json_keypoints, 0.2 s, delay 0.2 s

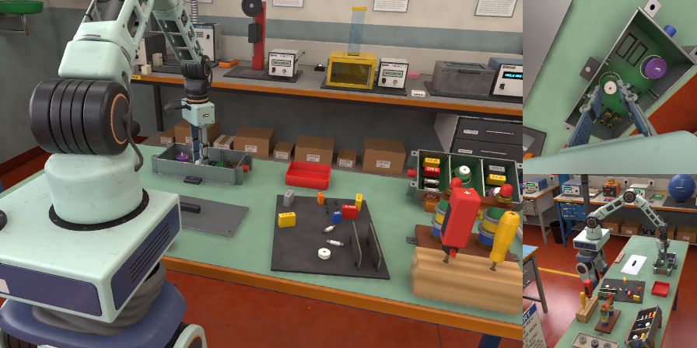R 589 64 55, 1 0 -100, 64 77 1, 33. Base. Camera -426 -371 555, 87 20 -45, 24 -97 3
{"arm": {"points": [588.0, 64.2, 174.8, 572.0, 44.2, 54.7, 605.8, 84.6, 55.0]}, "base": [0.0, 0.0, 0.000]}

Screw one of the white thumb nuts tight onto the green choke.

{"arm": {"points": [588.1, 63.6, 174.9, 592.6, 39.4, 54.5, 584.1, 91.4, 55.3]}, "base": [-0.2, -0.2, 0.000]}
